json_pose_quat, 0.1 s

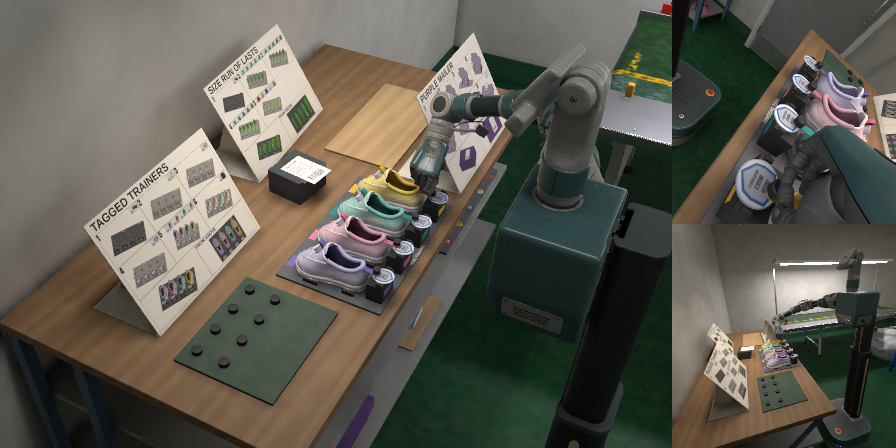R 427 -469 896, 1 0 -100, 0 100 0, 0, tips 18 42 104, 20 52 105, 6 43 66, -9 40 59, -21 40 53. Base. Camera -95 1026 2115, 36 -67 -65, -88 -47 0
{"arm": {"position": [0.427, -0.469, 0.896], "rotation": [0.006, 0.000, 1.000, 0.001], "gripper": 0.000, "thumb": [0.018, 0.042, 0.104], "index": [0.020, 0.052, 0.105], "middle": [0.006, 0.043, 0.066], "ring": [-0.009, 0.040, 0.059], "little": [-0.021, 0.040, 0.053]}, "base": [0.000, 0.000, 0.000]}

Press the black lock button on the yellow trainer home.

{"arm": {"position": [0.424, -0.470, 0.883], "rotation": [0.002, -0.002, 1.000, -0.003], "thumb": [0.024, 0.069, 0.080], "index": [0.027, 0.025, 0.083], "middle": [0.006, 0.043, 0.064], "ring": [-0.009, 0.041, 0.057], "little": [-0.021, 0.041, 0.052]}}
